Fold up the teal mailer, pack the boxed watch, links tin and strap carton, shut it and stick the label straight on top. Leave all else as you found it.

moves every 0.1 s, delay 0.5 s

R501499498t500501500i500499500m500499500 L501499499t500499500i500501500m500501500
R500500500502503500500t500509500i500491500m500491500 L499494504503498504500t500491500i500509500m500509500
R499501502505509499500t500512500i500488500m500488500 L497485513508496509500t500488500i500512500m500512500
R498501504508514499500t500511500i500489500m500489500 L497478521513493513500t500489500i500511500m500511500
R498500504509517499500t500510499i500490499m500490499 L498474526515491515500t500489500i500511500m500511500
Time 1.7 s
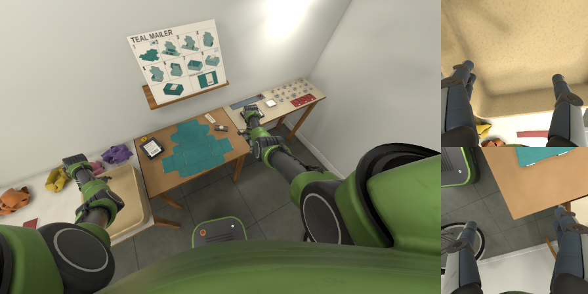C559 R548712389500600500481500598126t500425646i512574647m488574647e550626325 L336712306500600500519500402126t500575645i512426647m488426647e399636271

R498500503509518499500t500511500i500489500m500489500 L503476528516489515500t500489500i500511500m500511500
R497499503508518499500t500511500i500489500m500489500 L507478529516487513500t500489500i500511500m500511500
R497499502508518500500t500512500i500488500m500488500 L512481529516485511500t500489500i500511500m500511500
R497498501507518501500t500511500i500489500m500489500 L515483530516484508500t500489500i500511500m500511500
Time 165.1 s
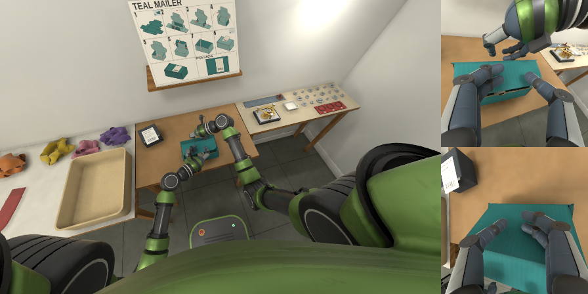C559 R468674375459585532588527540022t500480645i512519646m488519647e540650287 L474664348512538592599484493034t500526645i512475646m488475646e443653212

R501499498500501500500 L500516500
R501501497 L501521497
R501502496 L501522498502500501500
R501501497 L500522501504500501500
R501501498 L498521505505500502500
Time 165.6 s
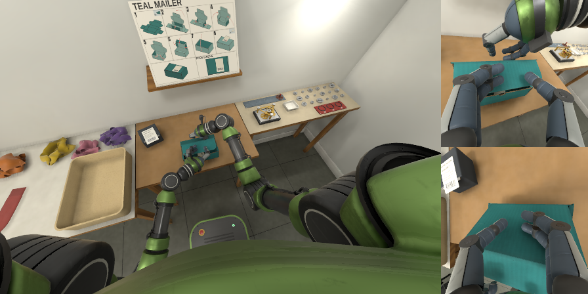C559 R467674375459585532588527540022t500480645i512519646m488519647e540650287 L474665348513537592599485493034t500526645i512475646m488475646e443653212

R501501498 L497520507505500502500
R501502497 L497520508505500502500
R502503496 L498520507506500501500
R502505495 L499519504506500501500m500498501
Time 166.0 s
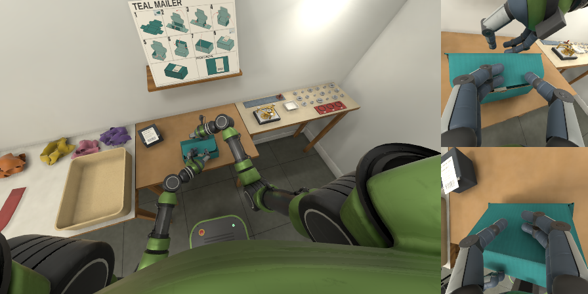C559 R468674374459586532588527539022t500480645i512519646m488519647e540650286 L474672348512536592599485493034t500526645i512475646m488475646e443653212

R502506494 L500518500506500501500
R502507494 L501515497505500502500m500497501
R502507494 L502513495i500500501
R502508494 L502508495502500501500m500497501
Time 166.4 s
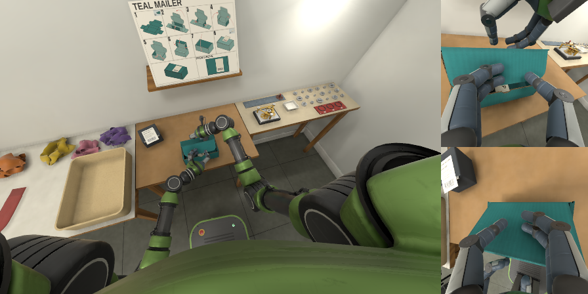C559 R468675374459586532588527539022t500480645i512519646m488519647e540651286 L473679351512531594599488492033t500526645i512475646m488476646e443654214

R501508495 L502504495m500497501
R501506496 Li500499501m500497501
hold
Lm500500499
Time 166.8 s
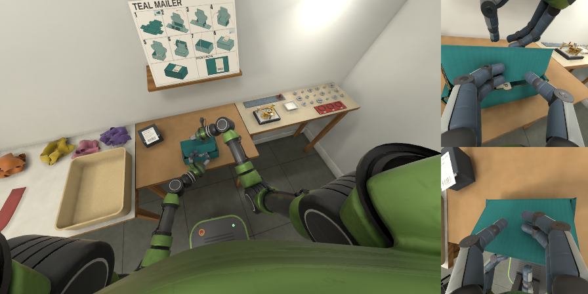C559 R468677372459585532588527539022t500480645i512519646m488519646e541651284 L473685351511524596599490491033t500526645i512475646m488476646e443654215

Lm500501500
Rm500502501
Li500499500m500501500
R500503497 L500498497
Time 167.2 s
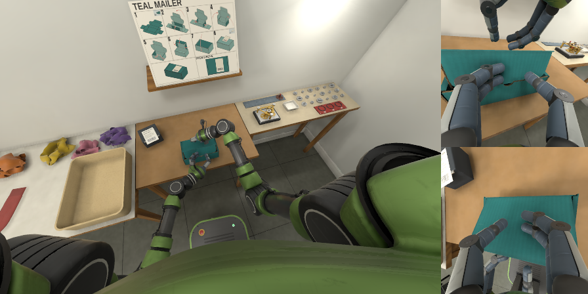C559 R469679371459585532588527539022t500480645i512519646m488518646e542652282 L474686350511524597599491491034t500526645i512475647m488474647e443654214

R500504496 L500497493
R500506496499499501500m500503501 L501496488
R501507496 L501495483
R501508496m500502501 L496493479
R501510496500500500500 L489490477
R501510496m500502502 L477489477500500501500
R501511496 L464487480499500503500
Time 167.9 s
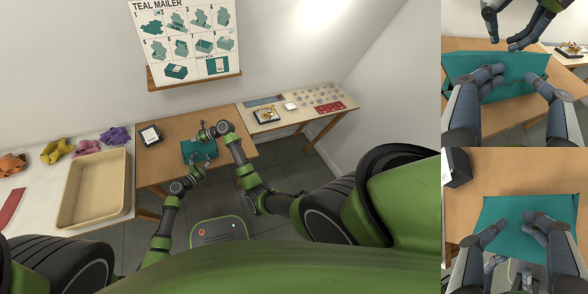C559 R469680371459585532588527539022t500480645i512519646m488519646e542652282 L474686349511524597599491491034t500526645i512475647m488475647e443653213

R500511497 L457489489497500508500
R500512498 L458494501495500515500
R500512499 L462501510494500520500
R500511499 L465504515493500522500
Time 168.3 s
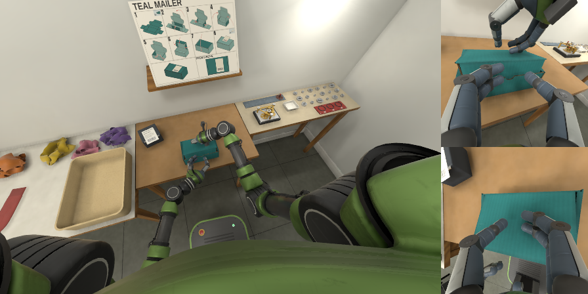C559 R469682370459585532588528540022t500480645i512519646m488519646e542652281 L472683342511524596599491491034t500526645i512475647m488475647e442652207

R500508500 L466505516492500522500
Rm500503500 L467505516492499522500
R500499500 L468505516492499523500
R500493499 L469505517492499523500
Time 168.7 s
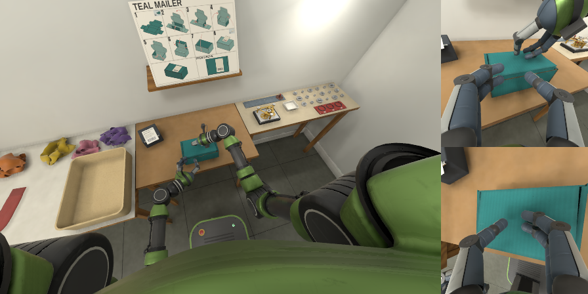C559 R469686369459585532588528540022t500480645i512519646m488519647e542653281 L458680339509528595600501490034t500526645i512475647m488475647e450650203

R506488503496500501500 L469504517492500523500
R517486511490499502500m500501500 L469504517492500522500
R527487518484498503500m500499500 L470505517493500522500
R533489522481498503500m500498499 L470505517493499523500
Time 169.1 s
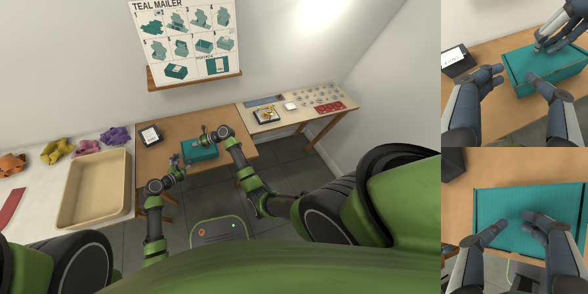C559 R469688369459585532588528540022t500480645i512519646m488519647e543653280 L445683345499539592595529489034t500526645i512475647m488475647e451653212

R535490523480498503500 L470506517492499523500
R535490522479498503500m500499500 L470505517492499523500
R535490522479498503500 L470505516492500522500
R534490522479498503500 L469505516493500522500
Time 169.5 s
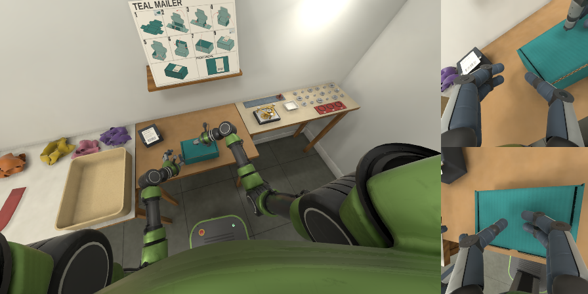C559 R474684372457587523587533537023t500480645i512519646m488521647e543651285 L434685351488545588584552485034t500526645i512475647m488475647e449655221

R528491518483498502500 L469505516492500523500
R517494511 L469505517492500523500
L470505517492500523500
L470506517493500522500
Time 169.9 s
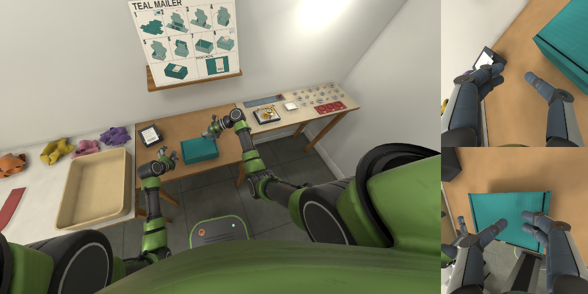C559 R484682378454589503585543531023t500480645i512519646m488520647e543647296 L425687356476548585570569481034t500526645i512475647m488475647e447656228

L469507519493499521500
L468510522494499520500
L473509520495499515500
L484506513497500509500
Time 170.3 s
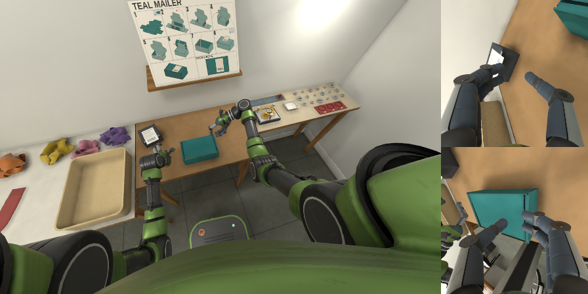C559 R492679383452586487583550524023t500480645i512519646m488520647e546640309 L413689362464547580549583473034t500526645i512475647m488475647e444656236

hold
hold
hold
hold
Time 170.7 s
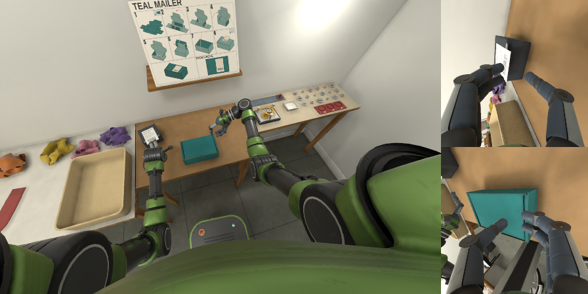C559 R492679384452587487583550524023t500480645i512519646m488519647e546639310 L401692370452543576526590466034t500526645i512475647m488475647e442655249

hold
hold
hold
L500499499
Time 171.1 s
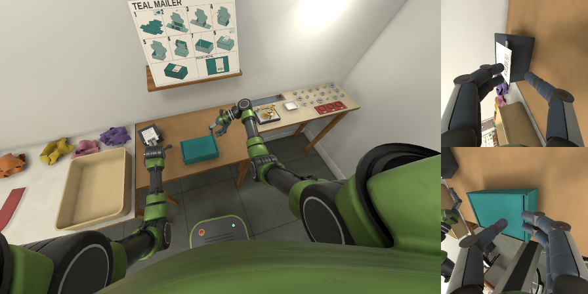C559 R492679383452587487583550524023t500480645i512519646m488519647e546639309 L400693371450542576523591465034t500526645i512475647m488475647e442655250

hold
hold
L493500508t500495500i500505500m500505500
L487500517
L484500521t500495500i500505500m500505500
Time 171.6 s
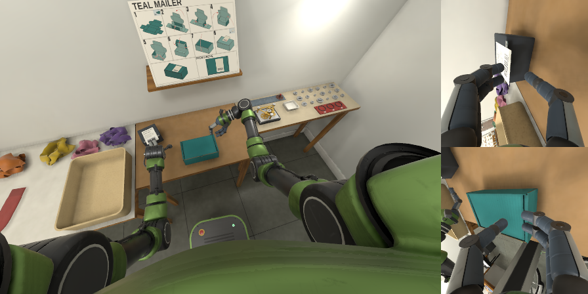C559 R492679383452587487583550524023t500480645i512519646m488519647e546639309 L400693371450542576523591465034t500526645i512475647m488475647e442655250

L487499518t500495500i500505500m500505500
L493499510t500495500i500505500m500505500
L497499504t500495500i500505500m500505500
Lt500495500i500505500m500505500
Lt500495500i500505500m500505500
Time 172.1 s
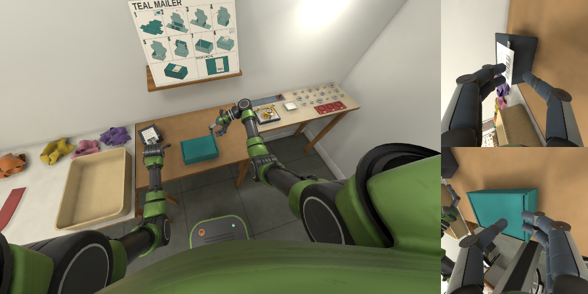C559 R492679384452587487583550524023t500480645i512519646m488519647e546639310 L396693376450542576523591465025t500522645i512479647m488479647e440654255

Lt500495500i500505500m500505500
Lt500495500i500506500m500506500
Lt500495500i500506500m500506500
Lt500495500i500506500m500506500
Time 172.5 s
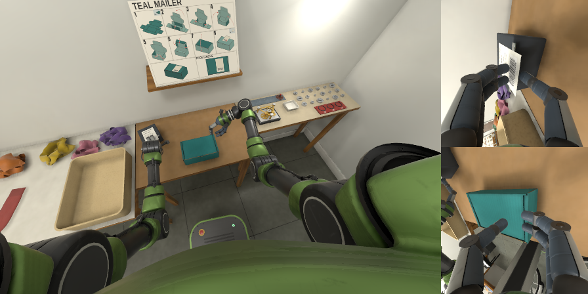C559 R492679383452587487583550524023t500480645i512519646m488519647e546639309 L394693378450542576523591465015t500516645i512484647m488484647e439653258

Lt500499500i500501500m500501500
Lt500495498i500504498m500504498
Lt500491495i500507496m500507496
Lt500488493i500510495m500510495
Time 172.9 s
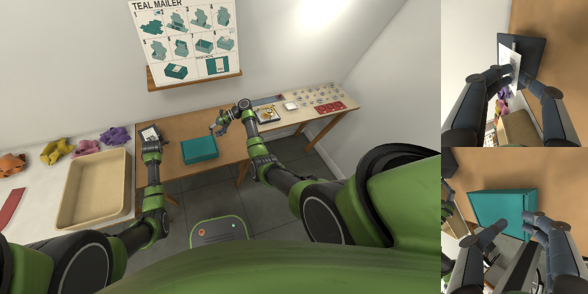C559 R492679383452587487583550524023t500480645i512519646m488519647e546639309 L394693379450542576523591465002t500510646i512491647m488491647e439653258

L502499496t500489494
L505498492t500489495i500510496m500511496
L511496483
L517493473
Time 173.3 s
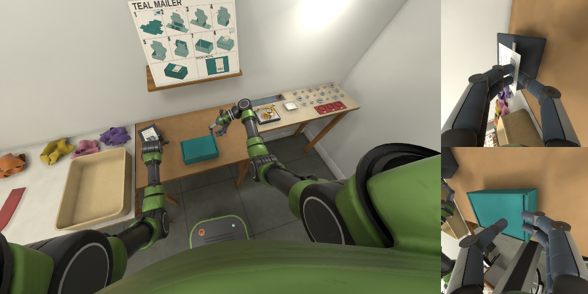C559 R492679383452587487583550524023t500480645i512519646m488519647e546639309 L394693379450542576523591465000t500508645i512492647m488492647e439653258

L521488467t500490495i500511495m500512494
L521485468t500491496i500512495
L520483470t500493497m500512494
L518481472i500512494
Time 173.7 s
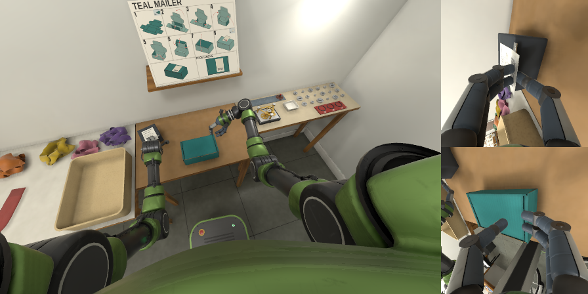C559 R492679383452587487583550524023t500480645i512519646m488519647e546639309 L395693378450542576523591465000t500506644i512492647m488492647e439653257

L518480473
L517479473
L512484481i500511495
hold
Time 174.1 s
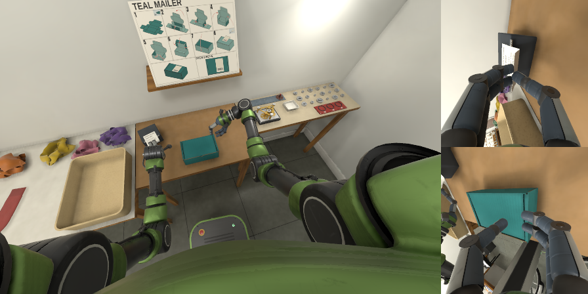C559 R492679384452587487583550524023t500480645i512519646m488519647e546639310 L402688367450542576523591465000t500504643i512492647m488492647e442656246

hold
R500500500
hold
L500499499
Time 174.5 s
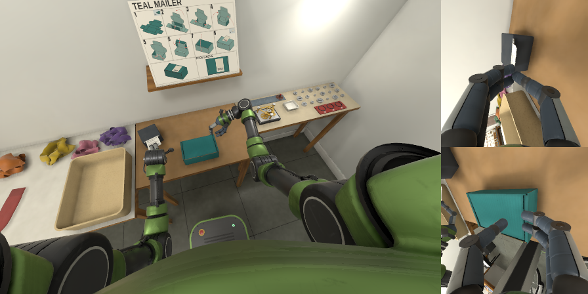C559 R492679384452587487583550524023t500480645i512519646m488519647e546639310 L408682358450542576523591465000t500505644i512493647m488493647e444656238

L511495499501501500500
L529488501501504501500
L546481503501506501500
L556478503501508501500
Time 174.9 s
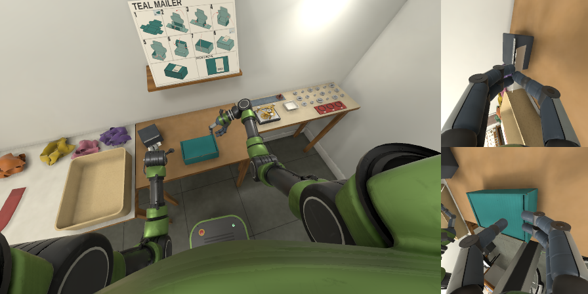C559 R492679384452587486583550524023t500480645i512519646m488519647e546639310 L408681358450542576523591465000t500505644i512493647m488493647e444656237

L560478504501508501500
L562479503501509500500
L563481503501509500500
L563483503500509500500
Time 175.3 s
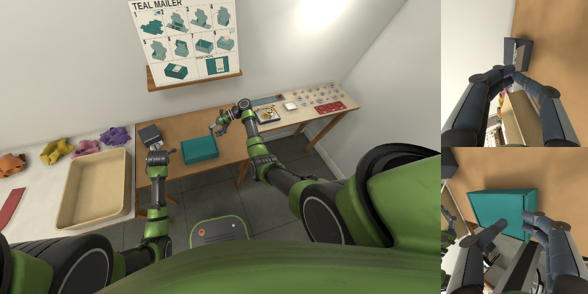C559 R492679384452587487583550524023t500480645i512519646m488519647e546639310 L416678359453541578521591465000t500505644i512493647m488493647e445656237

L564487503500509500500t500494497m500512494
L564490502499509499500
L564494501499509499500
L565498500498509499500
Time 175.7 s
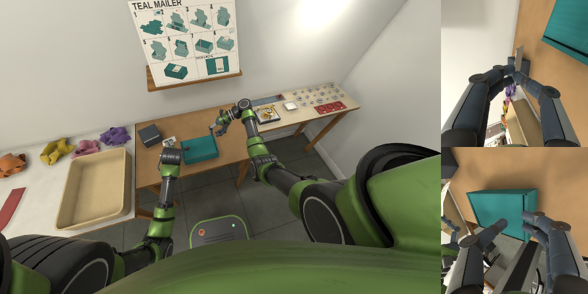C559 R492679384452587487583550524023t500480645i512519646m488519647e546639310 L434672360459540582518592464000t500505644i512493647m488493647e445656237

L553506500499508499500
L533515499
L513524498
L503528496
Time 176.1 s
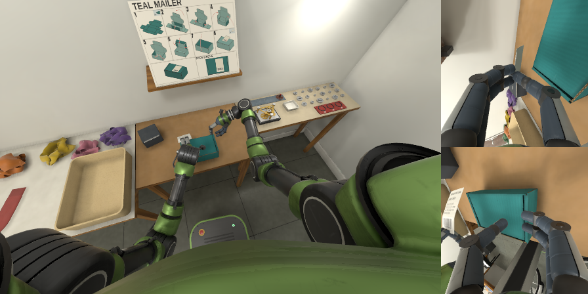C559 R492679384452587487583550524023t500480645i512519646m488519647e546639310 L456667361468541586514591462000t500506643i512493646m488493646e446656241

L501529493
L501529491
L502523491
L501514494
